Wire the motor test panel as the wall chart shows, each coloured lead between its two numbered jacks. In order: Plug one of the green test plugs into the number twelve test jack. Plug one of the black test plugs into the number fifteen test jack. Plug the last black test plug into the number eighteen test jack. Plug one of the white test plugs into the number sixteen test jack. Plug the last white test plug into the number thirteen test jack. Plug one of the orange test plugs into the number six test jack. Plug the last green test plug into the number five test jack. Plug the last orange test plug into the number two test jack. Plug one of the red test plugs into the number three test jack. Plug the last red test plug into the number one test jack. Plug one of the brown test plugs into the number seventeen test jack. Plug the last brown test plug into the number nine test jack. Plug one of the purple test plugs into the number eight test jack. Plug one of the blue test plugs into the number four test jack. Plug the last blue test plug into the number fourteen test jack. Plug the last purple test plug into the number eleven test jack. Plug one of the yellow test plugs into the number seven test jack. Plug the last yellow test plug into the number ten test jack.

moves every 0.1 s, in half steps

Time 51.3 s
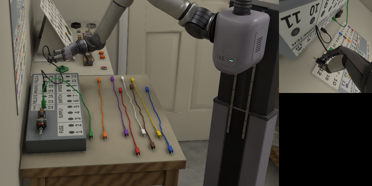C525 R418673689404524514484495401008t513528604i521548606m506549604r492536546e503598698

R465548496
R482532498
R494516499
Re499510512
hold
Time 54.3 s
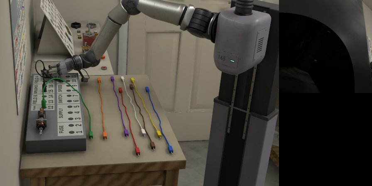C525 R414689688404528510484481403005t505531603i520546605m504550605r492536547e498617704

R501508506508502497500
hold
hold
hold
hold
R501506506t512538477i494478489
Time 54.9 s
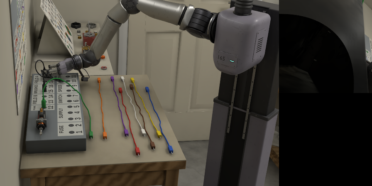C525 R414689688404527511484483403005t506530603i521546605m504550605r492536547e498616704

R503504506t509526488i497488494m500487493r500499502
R505500506t507504499i499501499m501499499r500498505
R511496505t506493502i500509500m501505500r500498507
R520490502t506492502i499509500m501505500
R530482499506498501500t506492501i499507499m500504500r500500504
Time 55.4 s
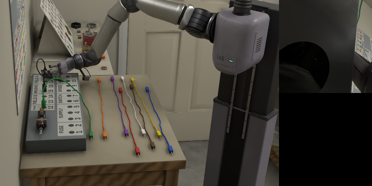C525 R415689689405529512483484403018t512525605i520555606m506555605r492534554e499614704

R528468503514496502500t502496500i499503500
R523458511525494503500t500499500
R508456519527492505500i500499500m500499500
R498460520527494505500t499501500
R490474515
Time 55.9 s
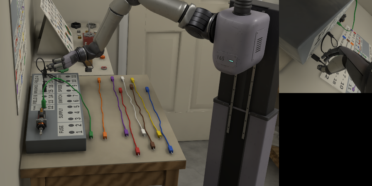C525 R418682691404525512487497401021t513523605i520556605m505556605r492534556e500606700

R485488510
R487502506
R490512503502500500500e495518513
R496518500
R498522500
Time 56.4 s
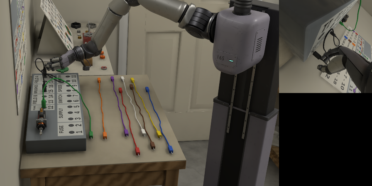C525 R416682692403523512488500401020t513523605i519555605m505555605r492534556e500607700

R500526500
R498532502
R498534502
Ri502502501
R498516502m500501500
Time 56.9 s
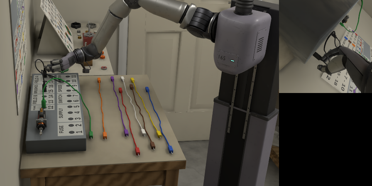C525 R416684691403522511488499401019t513523605i517554604m505555605r492534556e499610701

R498506504i503503502
R500490504i504503502
R500476502i504503502
R500476502i504503501
Ri504502500
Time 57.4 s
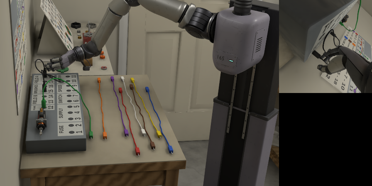C525 R416682692404524512488500401021t513523605i522557607m505556605r492534556e500607700

hold
Ri501500499
Ri498498499
Ri497498499
hold
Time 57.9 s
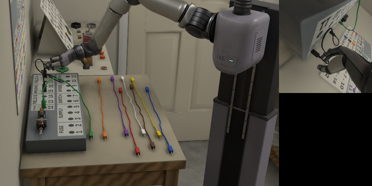C525 R416681692404524512488500401020t513523605i521556605m505556605r492534556e500606700

hold
R502498498
R502498496
hold
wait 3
R506488497t500498500i500501500m500501500
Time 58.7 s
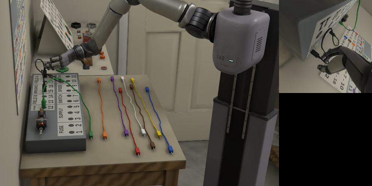C525 R416681692404524512488501401020t513523605i520556605m505556605r492534556e500606700

R512474497
R522454498502496498500t500499500
R532440500506494495500
R547438507513486488500
R558444514520478482500
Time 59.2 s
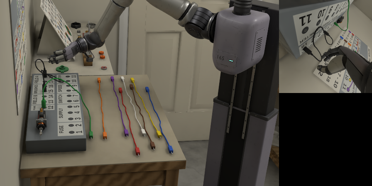C525 R421672692404527509492504400023t513522605i520557605m505557605r492534556e503598697

R571460522529466473500
R578474527534460466500
R582484533540456461500
R584490533541454457500e520472460
R586490533543452457500
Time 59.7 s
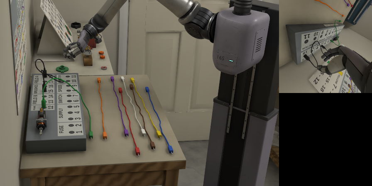C525 R435669696412547493522525406023t513522605i520557605m505557605r492534556e508588689

R586492533543452457500
R586492533543452457500
R584494531543452457500
R584494529543452457500
R584496529541452457500
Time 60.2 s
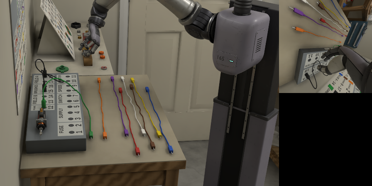C525 R452668702432572485557539428023t513522605i520557605m505557605r492534556e510587680

R584496529541452457500
R582496527541452457500
R582496527543452457500
R581500525543452457500
R579506525541452457500
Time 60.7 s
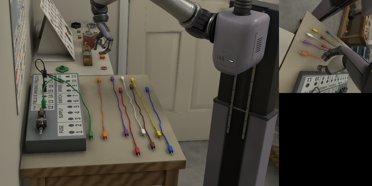C525 R468669708459591491585534461023t513522605i520557605m505557605r492534556e510590670

R577514524541452457500
R573524522542452459500
R571534520542452459500
R570542518542452459500
R568548518542452459500
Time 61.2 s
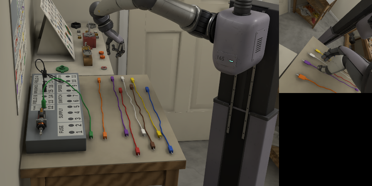C525 R482675713485599508599515498023t513522605i520557605m505557605r492534556e510599657

R562556517538458462500
R554566514533464468500
R540576512524474477500
R527584507515484486500e490560485
R515574504
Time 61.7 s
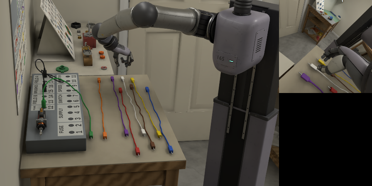C525 R491688716499597525598496519023t513522605i520557605m505557605r492534556e510612648

R508558501
R504534500
R504516500500500500500
hold
R502500500
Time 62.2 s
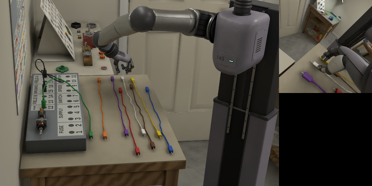C525 R491694716500597525598495519023t513522605i520557605m505557605r492534556e509616648

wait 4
R500498500
hold
hold
hold
R502510500
R504522502500498500500
R504538502
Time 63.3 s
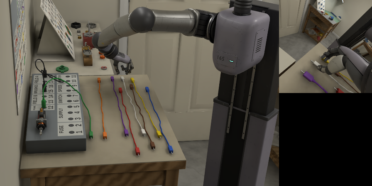C525 R491696716500597525598495520023t513522605i520557605m505557605r492534556e509617649

R504544502
R502542500
R502532500498500500500
hold
hold
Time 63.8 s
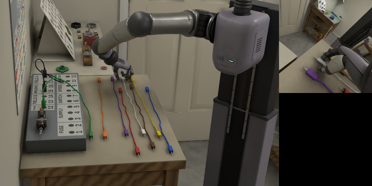C525 R491703716500597525598495520023t513522605i520557605m505557605r492534556e507621650

hold
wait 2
Rt500506500i500496500m500495500
hold
Ri500496500m500495500
Rt500505500i500496500m500495500
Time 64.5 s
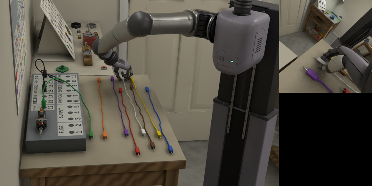C525 R491703716500597524598495520014t513527605i520553605m505553605r492534556e507621650

Rt500505500i500496500m500495500
Rt500501500i500495500m500494500
R502500500t500505499i499499500m500498499
Rt501513495i498496498m499495497r500500498
Rt502521492i498493497m499493495
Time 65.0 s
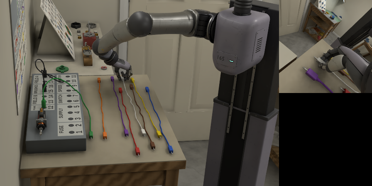C525 R491703716500597524598495520009t513529605i520551605m505550605r492534555e507621650

Rt502521491i499491496m499491495r500500497
Rt502519492m500490495
Ri498490497r500500498
Rr500500498
Rm499490496r500500498
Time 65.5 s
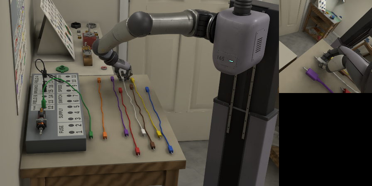C525 R491703716500597524598495520008t513530604i519551605m506550605r492534551e507622650

R502494500
R502488500r500500498
R500472498
R498452496496504504500
R493428493491510509500i499490496r500501498
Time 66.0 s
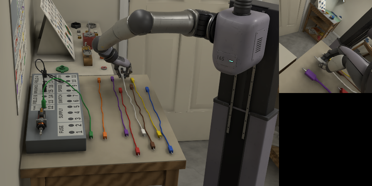C525 R491700716500597524598495520008t513530604i519551605m506550605r492534549e507620650

R487410489482520516500
R478398484474530523500
R471396479467538530500
R467396476464542534500t501519493i499491497r500501499
R465396474460544537500
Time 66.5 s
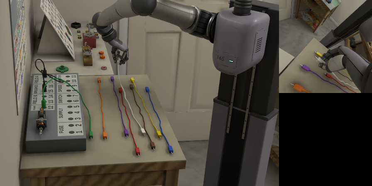C525 R485680712486599507599514498008t513530604i520550605m506550605r492535547e510603654

R463396474460546537500
R463396472458546537500
R463400472458546537500e536416552
R460406468458546539500e538424548
R454418463460546539500e537434542
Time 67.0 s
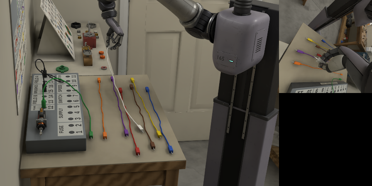C525 R477661706462592489587532463008t512530604i521550605m506550605r492536547e515587664

R445434458460546539500
R436456449460546537500
R427474442458546537500
R420488437458546537500
R416496435458546539500
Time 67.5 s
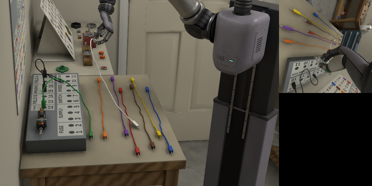C525 R463654696437575482562536431008t512530604i521550605m506550605r492536547e520579669

R414500431460546539500
R414502431460546539500
R412502429460546539500
R412504429460546539500
R412504429458546539500
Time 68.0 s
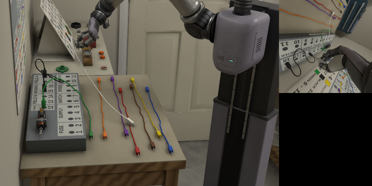C525 R445654683416552487530526408008t512530604i521550605m506550605r492536547e520578672

R411504427458546539500t503519492
R411504427460546539500
R413506427460546537500
R418520433464542534500
R425540442469536528500
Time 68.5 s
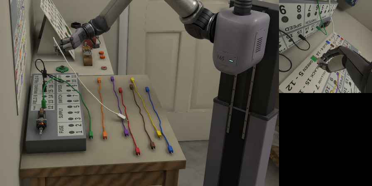C525 R428655670404529503498503400008t513530604i521550605m506550605r492536547e515582673

R435568457478528521500
R448596472487518513500
R464610484
R477608493
R488590497
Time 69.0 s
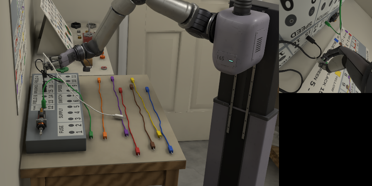C525 R419672665403523510488495401008t513530604i521550605m506550605r492536547e505598672

R496564498
R500540500
hold
hold
hold
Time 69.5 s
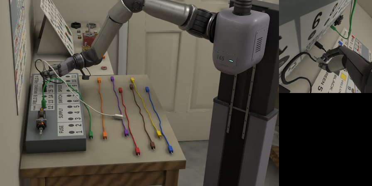C525 R418679665403523510488495401008t513530604i521550605m506550605r492536547e501606672

hold
R506502495502500504500
R509506491505500508500
R509514491
R507518493
R502518500
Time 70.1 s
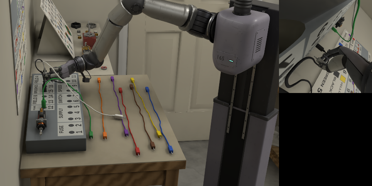C525 R419681664403519511488496401008t513530604i521550605m506550605r492536547e501607671

R498512504t502520492
R497508508
R497504508
R499500508
hold
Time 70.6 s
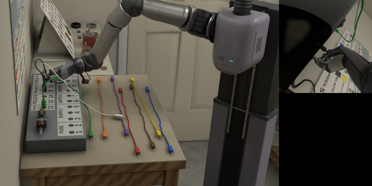C525 R418683666402519511488497401008t513530604i521550605m506550605r492536547e500610672

hold
hold
R502498500
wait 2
R500504500
R500510500
R500514500
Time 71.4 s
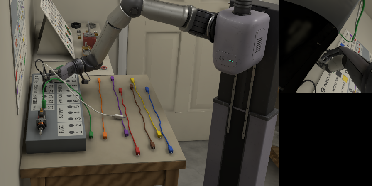C525 R418684666402519511488497401008t513530604i521550605m506550605r492536547e500610672

R502514500e495514507
R502512500500500502500e495512509
R502510500
hold
hold
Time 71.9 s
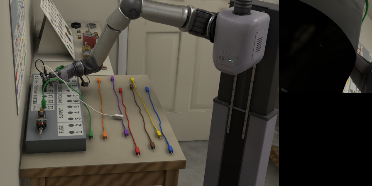C525 R418686666402518511488497401008t513530604i521550605m506550606r492536547e499612673

hold
R502506500488500497500t503524490i497489496m499487494
R500512502477500495500t505536479i496482492m498481489r500500501
R500518504475500495500t507540474i496479490m498478487
R501522506481500494500t508540473
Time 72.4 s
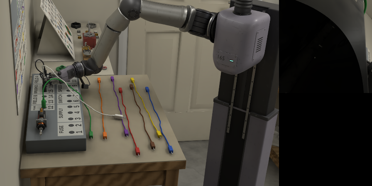C525 R418687666403521509488487402006t510531604i518549605m505550605r492536548e498614675

R500528504485500494500i498479490r500500499
R500528504487500493500
R501530506
R501528506495500494500
R499520506502500496500
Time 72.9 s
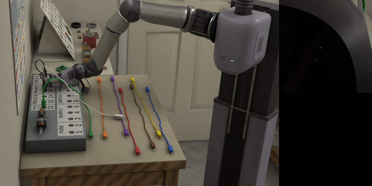C525 R418689666403523507488481403006t507533603i519549605m505552606r492536547e497617677

R496504498500500500500
hold
R498504500500500500500
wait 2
R498504500
R498502500
hold
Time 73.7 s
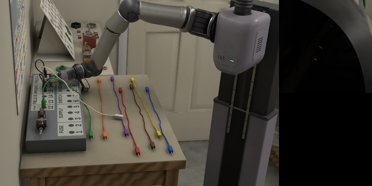C525 R418689666403523507488480403006t508532603i519549605m505552606r492536547e497617677

R500498500
R502498500
Rt511538475
R502496500t508528486i498486494m499483491r500500502
R504496500t505507497i500498498m500495496r500499505
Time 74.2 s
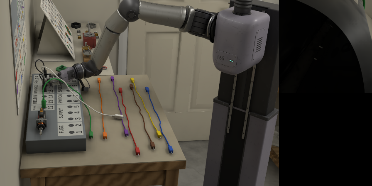C525 R418689666403523507488481403007t508531603i520549605m502552606r492536548e497616677

R506494499t504492501i500506500m501503499r500499506
R512490497t505491501i500507500m503504499r500500506
R522488498502500500500t505491501i500507500m501504500r500499504
R530482501506498499500i500503500m501502500r500499503
R527470509516496498500t500499500i501500500
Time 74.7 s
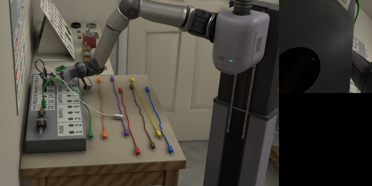C525 R421687666403523507489482402022t514521604i520557605m505556605r492534555e498613676

R518460516526494495500i500499500
R506458521532492494500
R496464521530494495500
R488476517522496498500
R483490510512498499500
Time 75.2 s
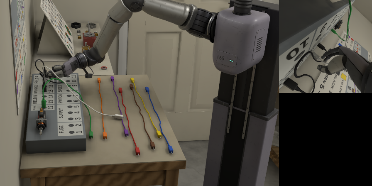C525 R421681669403525507492499400021t513523604i520556605m506556605r492534555e501605673

R486502504
R492512501
R496518500
R500522500
R500524502
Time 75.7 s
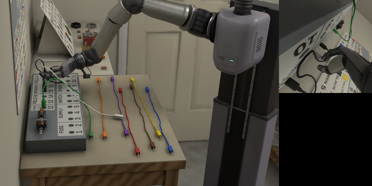C525 R419682669403524507493500400020t513523604i518555605m506556605r492534555e500608673

R498530502i501500501m499500501
R498532504
Ri502502501
R498522504i503502501
R496504502i504502501
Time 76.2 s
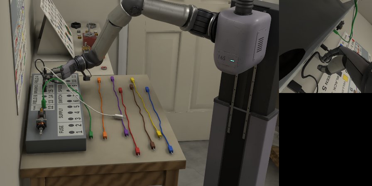C525 R420684669403523506493499400021t513523604i517555605m505556606r492534555e499610674

R498488502m501499499
R500476502i505502501
R500476502
Ri503501500
hold
